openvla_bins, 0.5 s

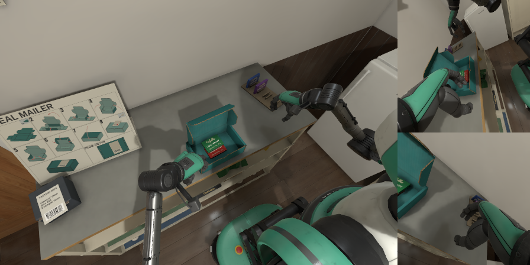R 329 -78 786, 0 52 85, -46 -76 46, 46, tips 15 16 124, 24 77 125, 6 77 126, -10 40 66, -22 39 59. L -10 141 649, 6 48 88, -64 69 -33, 47, tips 14 -16 124, 23 -78 126, 6 -78 125, -10 -40 66, -22 -39 60. Base. Camera 1578, 0 -53 -85

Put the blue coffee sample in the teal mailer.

119 93 151 132 121 121 125 128 128 128 128 128 128 128 128 128 128 128 128 128 128 128 128 128 128 128 128 128 126 128 128 128 128 128 128 128 128 128 128 128 128 128 128 128 128 128 128
